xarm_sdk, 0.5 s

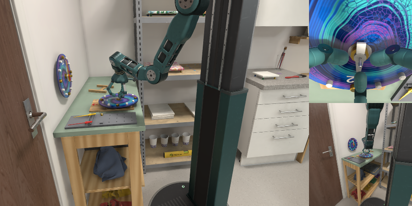R 279 -426 914, 19 0 -98, 66 74 12, 30, tips 0 -26 136, 20 11 136, -18 10 136. Base. Camera 582 684 1330, -41 -83 -38, -89 45 0
arm.set_servo_cartesian([279.1, -426.5, 913.8, 172.8, 8.2, 137.1])
arm.set_gripper_position(174)
arm.move_thumb(0.0, -26.4, 136.4)
arm.move_index(19.9, 11.5, 135.9)
arm.move_middle(-18.2, 10.5, 135.9)
base.move(0.0, 0.0, 0.0)

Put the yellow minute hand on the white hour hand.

arm.set_servo_cartesian([341.7, -390.3, 937.6, 175.0, 5.2, 136.8])
arm.set_gripper_position(179)
arm.move_thumb(0.0, -23.9, 136.7)
arm.move_index(21.1, 11.7, 135.9)
arm.move_middle(-20.8, 11.9, 136.9)
